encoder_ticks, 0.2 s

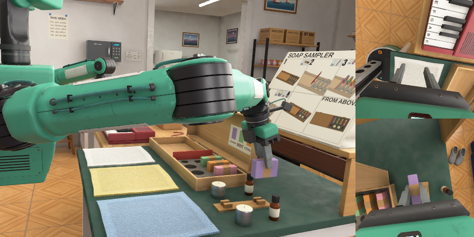R joints 107 42 -106 91 -91 73 -131, 705 -252 113, 31 0 -95, -1 -100 0, 23. L joints 112 90 -92 137 105 -103 -42, 346 393 145, 0 0 -100, 100 -1 0, 51. Torso joints 455. Base. Camera 154 -957 379, 36 92 -17, 93 -36 5
3260,2529,846,3078,1009,2883,557,23,3321,3068,1005,3603,3241,873,1570,51,455,0,0,2048

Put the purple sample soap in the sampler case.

3285,2543,836,3162,1007,2892,624,18,3320,3068,1004,3603,3240,874,1570,51,455,0,0,2048
